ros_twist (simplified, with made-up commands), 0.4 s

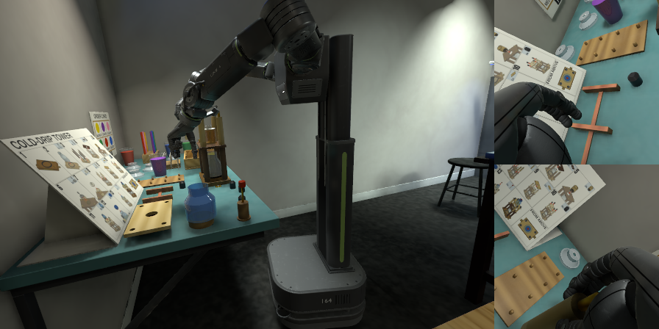R 576 -71 1013, 0 0 -100, 87 49 0, 17, tips 13 24 104, 20 54 105, 5 55 105, -9 36 47, -18 35 43. L 503 300 905, 0 0 -100, -87 50 0, 65, tips 13 0 105, 20 -78 105, 5 -78 105, -8 -34 55, -18 -33 50. Base. Camera 315 1023 1032, -1 -97 -24, -100 3 -7

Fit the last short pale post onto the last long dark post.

right_twist: {linear: {x: -0.105, y: 0.114, z: 0.037}, angular: {x: 0.00, y: 0.00, z: -0.01}}
right_gripper: {position: 0.003}
right_thumb: {thumb_x: 0.000, thumb_y: 0.000, thumb_z: 0.000}
right_index: {index_x: 0.000, index_y: 0.000, index_z: 0.000}
right_middle: {middle_x: 0.000, middle_y: 0.000, middle_z: 0.000}
right_ring: {ring_x: 0.000, ring_y: 0.000, ring_z: 0.000}
right_little: {little_x: 0.000, little_y: 0.000, little_z: 0.000}
left_twist: {linear: {x: 0.000, y: 0.000, z: 0.000}, angular: {x: 0.00, y: 0.00, z: 0.00}}
left_gripper: {position: 0.065}
left_thumb: {thumb_x: 0.000, thumb_y: 0.000, thumb_z: 0.000}
left_index: {index_x: 0.000, index_y: 0.000, index_z: 0.000}
left_middle: {middle_x: 0.000, middle_y: 0.000, middle_z: 0.000}
left_ring: {ring_x: 0.000, ring_y: 0.000, ring_z: 0.000}
left_little: {little_x: 0.000, little_y: 0.000, little_z: 0.000}
cmd_vel: {linear: {x: 0.000, y: 0.000}, angular: {z: 0.000}}
